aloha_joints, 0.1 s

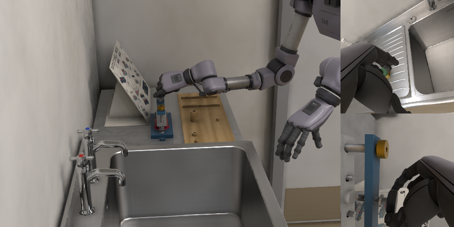R joints 8 8 85 -41 -41 -6, 575 -440 153, 24 -78 -58, 97 20 14, 23, tips 14 20 124, 23 71 126, 5 45 62, -12 43 56, -28 40 50. L joints 17 41 115 38 -89 16, 520 425 293, 0 0 -100, -100 0 0, 96, tips 15 12 123, 26 -105 124, 5 -106 125, -16 -106 122, -40 -102 103. Torso joints 588. Base. Camera 1269 1410 923, -34 -85 -40, -92 38 -3
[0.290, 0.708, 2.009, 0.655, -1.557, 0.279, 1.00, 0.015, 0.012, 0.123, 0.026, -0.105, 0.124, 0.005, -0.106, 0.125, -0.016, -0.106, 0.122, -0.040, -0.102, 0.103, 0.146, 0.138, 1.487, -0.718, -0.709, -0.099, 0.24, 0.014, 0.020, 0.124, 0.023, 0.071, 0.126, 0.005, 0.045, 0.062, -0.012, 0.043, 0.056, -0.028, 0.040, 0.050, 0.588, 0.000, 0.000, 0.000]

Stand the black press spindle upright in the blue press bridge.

[0.289, 0.708, 2.009, 0.655, -1.557, 0.280, 1.00, 0.015, 0.012, 0.123, 0.026, -0.105, 0.124, 0.005, -0.106, 0.125, -0.016, -0.106, 0.122, -0.040, -0.102, 0.103, 0.144, 0.138, 1.481, -0.723, -0.704, -0.092, 0.17, 0.014, 0.022, 0.124, 0.023, 0.069, 0.125, 0.005, 0.045, 0.062, -0.012, 0.042, 0.056, -0.028, 0.040, 0.050, 0.588, 0.000, 0.000, 0.000]
